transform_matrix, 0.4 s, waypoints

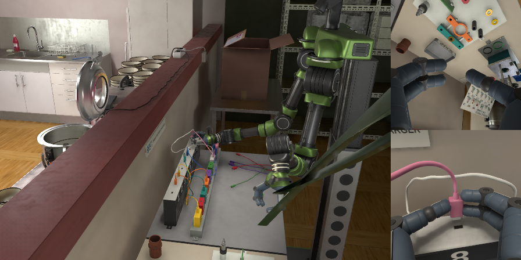R 717 -237 194, 99 -13 -3, -13 -99 5, 11, tips 0 -14 128, 12 14 130, -12 14 130. L 295 656 342, 37 21 -91, -65 75 -9, 25, tips 0 21 129, 12 -20 131, -12 -20 130. Base. Camera 362 1750 1097, 15 -91 -39, -99 -17 1
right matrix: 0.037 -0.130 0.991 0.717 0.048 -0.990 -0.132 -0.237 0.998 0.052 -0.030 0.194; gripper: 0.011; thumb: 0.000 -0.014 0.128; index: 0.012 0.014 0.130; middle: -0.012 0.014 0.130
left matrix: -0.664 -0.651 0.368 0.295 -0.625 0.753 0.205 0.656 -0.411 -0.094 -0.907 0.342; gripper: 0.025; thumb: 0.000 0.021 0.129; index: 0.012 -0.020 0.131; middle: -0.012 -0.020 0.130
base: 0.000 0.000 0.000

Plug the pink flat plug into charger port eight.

right matrix: 0.030 -0.122 0.992 0.715 0.054 -0.991 -0.123 -0.239 0.998 0.057 -0.023 0.187; gripper: 0.000; thumb: 0.000 -0.003 0.122; index: 0.012 0.000 0.121; middle: -0.012 0.001 0.122
left matrix: -0.664 -0.651 0.368 0.295 -0.625 0.753 0.205 0.656 -0.410 -0.094 -0.907 0.342
